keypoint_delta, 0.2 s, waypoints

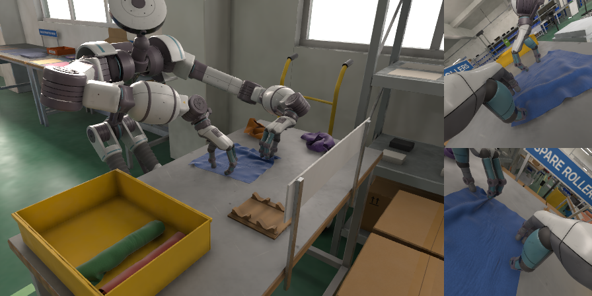R 2 594 1109, 0 100 0, 83 0 -56, 50, tips 21 23 153, 30 93 155, 5 93 154. L 198 582 1204, -21 94 -26, 58 34 74, 49, tips 23 -25 153, 30 -94 154, 6 -93 155. Base. Camera 1465, 0 42 91, 100 -1 0

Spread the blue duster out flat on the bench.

R500507500495499502502499497t502500501i500500501m500501501 L510504510503502506495498496t499506500i500500500m500500500 B500500500
